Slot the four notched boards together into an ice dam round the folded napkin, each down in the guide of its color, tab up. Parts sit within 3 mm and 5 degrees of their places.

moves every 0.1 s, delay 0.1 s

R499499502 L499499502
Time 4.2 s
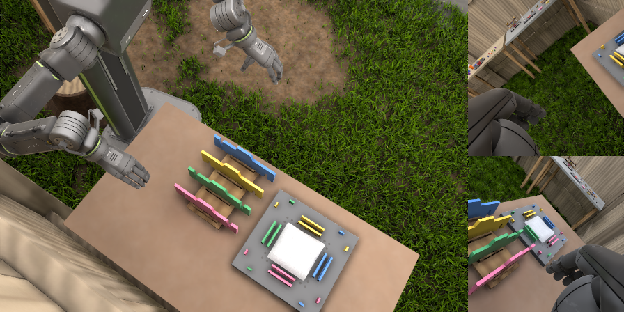C566 R430743343500600500592500461081t513490603i518589604m503590605r489590602l476588586e343732364 L516731410500600500408500539081t513510603i518411604m503410605r489410602l476412586e487678495

B501501498
B503505492
R500499501 B505510483
B508515475
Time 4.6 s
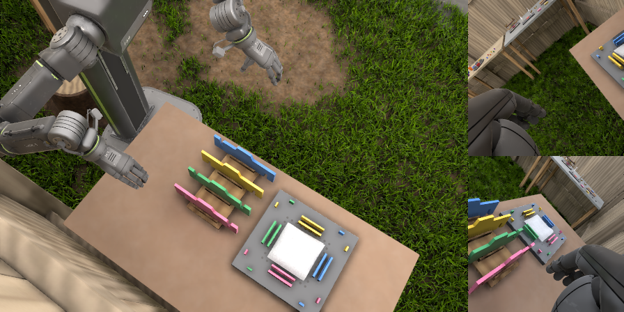C566 R428743343500600500591500459081t513490603i518589604m503590605r489590602l476588586e342732366 L516731408500600500409500541081t513510603i518411604m503410605r489410602l476412586e489678494

L501500503 B511520467
B514525460
B517529452
B519532446
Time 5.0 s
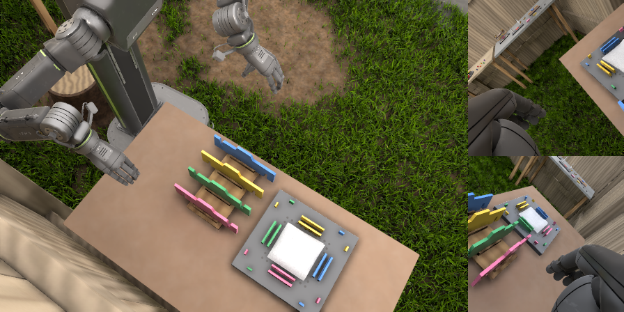C566 R422743347500600500585500448081t513490603i518589604m503590605r489590602l476588586e338732380 L516731401500600500415500552081t513510603i518411604m503410605r489410602l476412586e500678490

B521535440
B524538434
B526541429
B527544426
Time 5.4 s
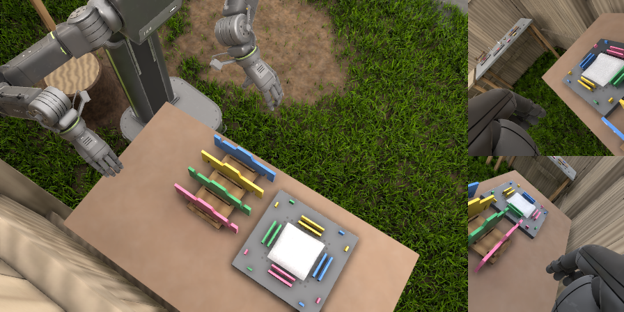C566 R411743355500600500573500432081t513490603i518589604m503590605r489590602l476588586e336732403 L514731389500600500427500568081t513510603i518411604m503410605r489410602l476412586e516678479

B528546423
B529547420
B530547418
B530547418
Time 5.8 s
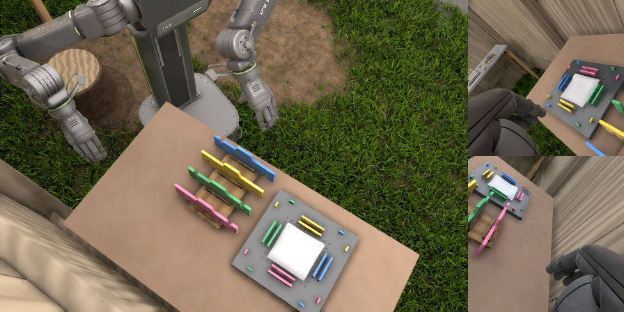C566 R401743367500600500555500416081t513490603i518589604m503590605r489590602l476588586e339732432 L509731375500600500445500584081t513510603i518411604m503410605r489410602l476412586e532678462

B530548418
B529547419
B529546421
B528544425
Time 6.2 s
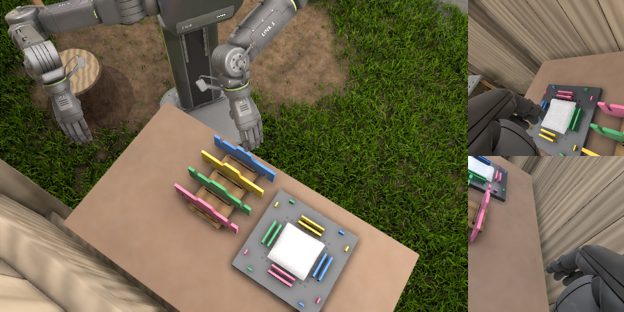C566 R393743381500600500533500405081t513490603i518589604m503590605r489590602l476588586e350732460 L500731362500600500467500594081t513510603i518411604m503410605r489410602l476412586e544678441

B526542428
B524540432
B522537437
B520534443
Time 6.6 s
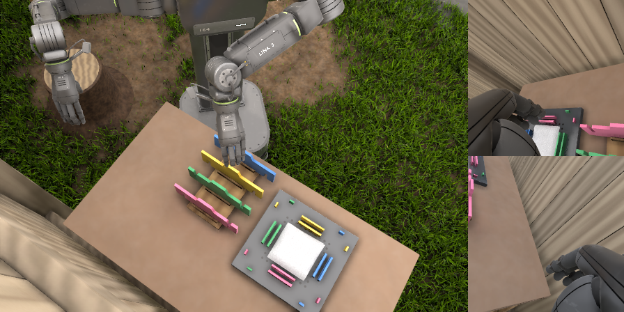C566 R390743394500600500512500401081t513490603i518589604m503590605r489590602l476588586e364732481 L491731354500600500488500599081t513510603i518411604m503410605r489410602l476412586e549678422

B518530449
B515526456
B512522463
B510517471
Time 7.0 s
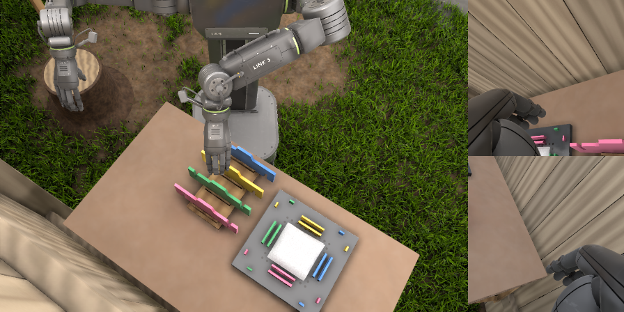C566 R389743403500600500498500400081t513490603i518589604m503590605r489590602l476588586e375732493 L483731349500600500502500600081t513510603i518411604m503410605r489410602l476412586e551678409

R501499502 B507512479
B504508488
hold
hold
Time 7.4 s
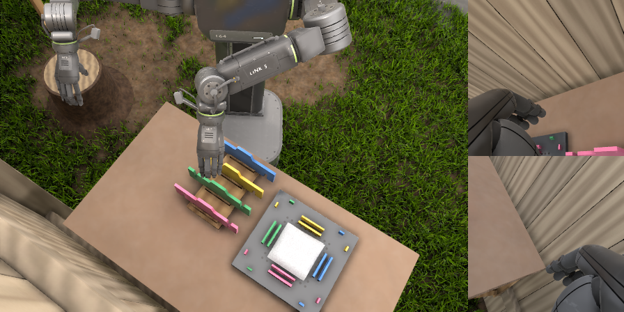C566 R390743406500600500494500400081t513490603i518589604m503590605r489590602l476588586e379732496 L481731348500600500506500600081t513510603i518411604m503410605r489410602l476412586e551678404

hold
hold
hold
L502501501m500501500r500501500
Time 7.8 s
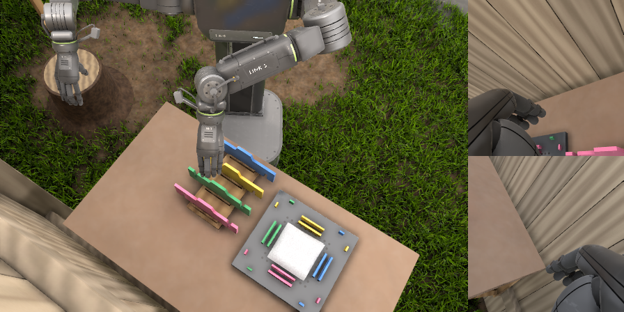C566 R389743406500600500494500400081t513490603i518589604m503590605r489590602l476588586e379732496 L481731348500600500506500600081t513510603i518411604m503410605r489410602l476412586e551678404

L503507501500503501500t500494501i500506501m500506500r500506500l500504502
L503517502500507501500t500489501i500511501m500512500r500512500l500509504
L505530501500512502500t500488501i500513501m500512500r500512500
L507541501500517502500t500488500i500511500m500512500r500512500l500505502
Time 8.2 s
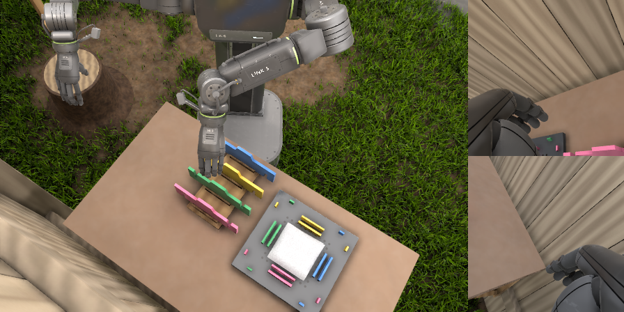C566 R389743406500600500494500400081t513490603i518589604m503590605r489590602l476588586e379732496 L481736348499600500512500599066t513500605i518422606m503421605r490421602l476420589e554680403

L509550500500521503500t500488500i500511500m500512500r500512500l501507502e522524486
L509555501501523503500t500495500i500501500m500501500r500505500l501507502e523528485
L509559501501524503500t501482498i500508499m500505499r500504500l500509501e522533485
L508561502501524503500t500497500i500503500m500503500r500502500e520538484
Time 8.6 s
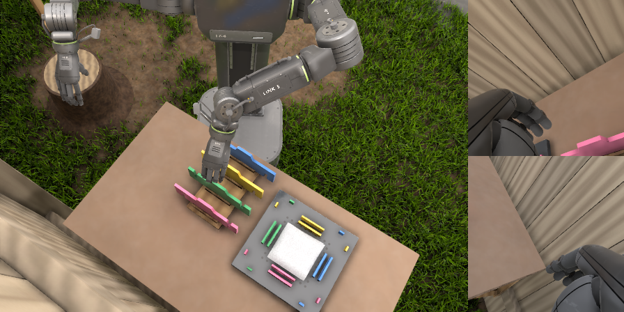C566 R390743406500600500494500400081t513490603i518589604m503590605r489590602l476588586e379732496 L484753348497600501536500593045t513488605i518431606m503429605r490431602l477428591e561689398

L508562501501523503500t500489498i500507499m500506499l500503500e516541485
L507560501501520503500t499505500i500499500m500502500e512540487
L506552501501514502500i500499500e506534490
L504541501e501526493
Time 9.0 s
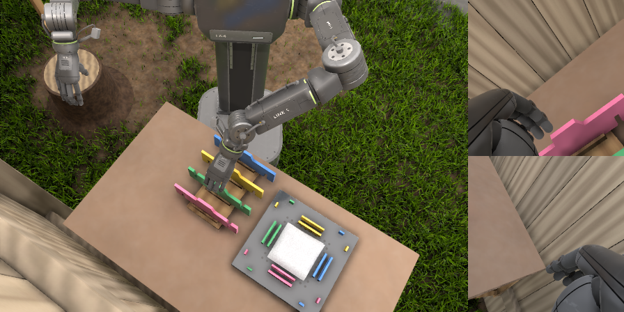C566 R390743406500600500494500400081t513490603i518589604m503590605r489590602l476588586e379732496 L486773348495600504556500583039t512485604i518434605m503434605r490433602l477431591e566701394

L502525502e498515496
hold
hold
hold
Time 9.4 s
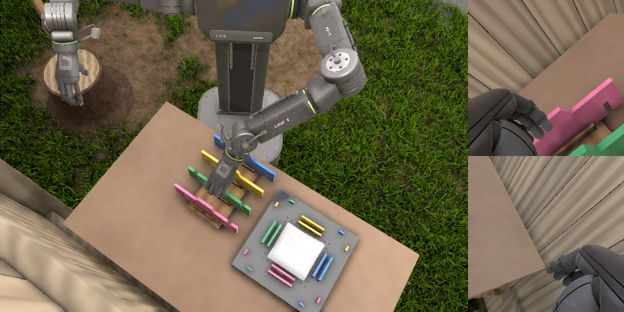C566 R389743406500600500494500400081t513490603i518589604m503590605r489590602l476588586e379732496 L486779348494600504558500581041t512487604i518434605m503434605r490433602l477431591e566705393

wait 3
L501498501
L502498501
hold
hold
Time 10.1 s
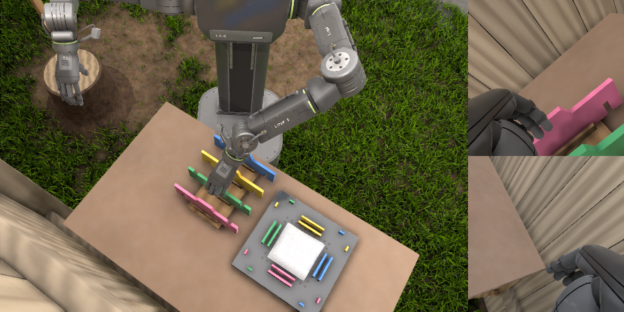C566 R390743406500600500494500400081t513490603i518589604m503590605r489590602l476588586e379732496 L486779348494600504558500581041t512487604i518434605m503434605r490433602l477431591e566705393

hold
L501507501t501497500i500503500m500502500r500503500l500504500
L502516501t501495500i500505500m500504500r500505500l500506500
L502528500i500505500m500504500r500505500l500506500
L502535500t500496500i500505500m500504500r500505500l500506500
